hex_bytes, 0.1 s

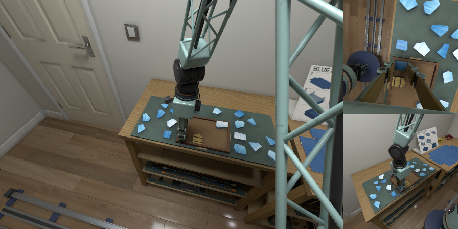R 55 613 456, 0 100 0, 24 0 97, 45. Camera 674, 0 73 68, 100 0 0

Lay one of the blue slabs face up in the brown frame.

80D7FA819800800800C6A
